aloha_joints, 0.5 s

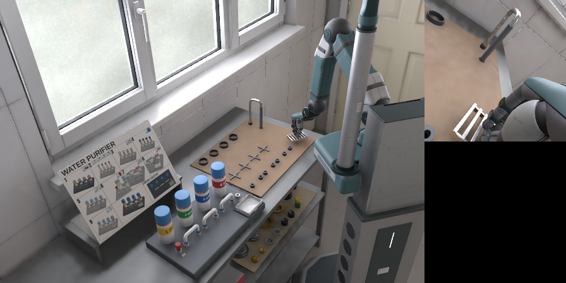R joints -12 44 130 -31 1, 498 108 61, 0 1 -100, 98 20 0, 3, tips 15 36 124, 22 53 126, 4 55 125. Torso joints 695. Base. Camera -1021 770 1166, 81 -13 -57, -20 -98 -6
[-0.207, 0.764, 2.270, -0.539, 0.009, 0.03, 0.015, 0.036, 0.124, 0.022, 0.053, 0.126, 0.004, 0.055, 0.125, 0.695, 0.000, 0.000, 0.000]

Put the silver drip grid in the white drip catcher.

[-0.379, 0.660, 2.439, -0.603, 0.156, 0.00, 0.016, 0.044, 0.122, 0.021, 0.047, 0.124, 0.004, 0.053, 0.124, 0.695, 0.000, 0.000, 0.000]
